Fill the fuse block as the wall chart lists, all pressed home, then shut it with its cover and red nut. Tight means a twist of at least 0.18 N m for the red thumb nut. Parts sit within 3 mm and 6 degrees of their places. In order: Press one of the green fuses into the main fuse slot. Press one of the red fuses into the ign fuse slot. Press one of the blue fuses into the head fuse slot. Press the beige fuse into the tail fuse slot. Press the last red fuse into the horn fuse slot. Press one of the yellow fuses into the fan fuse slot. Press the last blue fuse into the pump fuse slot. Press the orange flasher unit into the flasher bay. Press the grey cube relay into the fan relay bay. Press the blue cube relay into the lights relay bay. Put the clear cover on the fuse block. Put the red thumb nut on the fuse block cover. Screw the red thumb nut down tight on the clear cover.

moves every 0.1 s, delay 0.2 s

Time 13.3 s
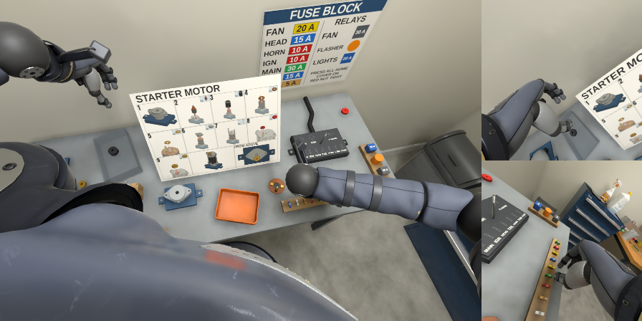C563 R565659305509600504599491509001t515535624i516559626m506544574r490540566l479539560e605588270 L417602348500600500516500401044t515483624i523423625m506424625r490460566l479461560e370534265 E523563

L462545493500493501500
L464547493500493501500
L468547494500494500500
L477536495500496500500
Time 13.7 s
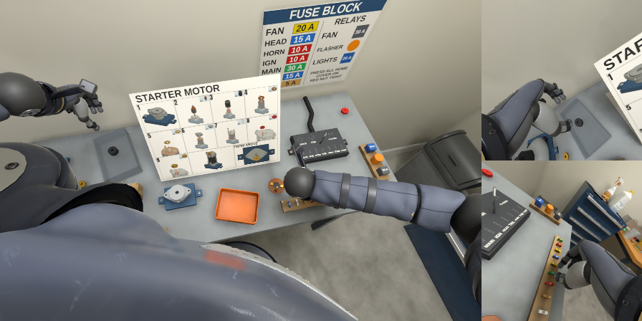C563 R564661305509600504599491509001t515535624i516559626m506544574r490540566l479539560e603590270 L402619345500600500525500403044t515483624i523423625m506424625r490460566l479461560e370533260 E523563

L488521497
L495509499501499501500
hold
L501500500500499500500
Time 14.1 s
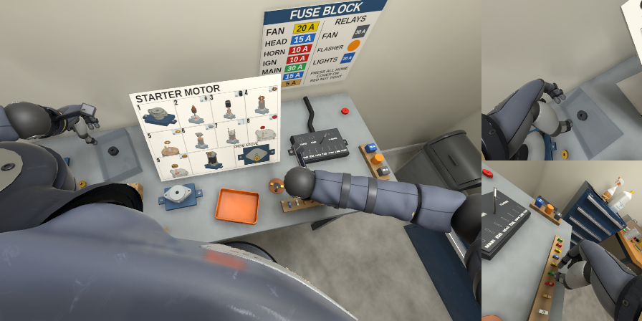C563 R564661305509600504599491509001t515535624i516559626m506544574r490540566l479539560e603590270 L391635343500600500531500405044t515483624i523423625m506424625r490460566l479461560e370537263 E523563

hold
R500501500
R501506500
R501512500500501500500
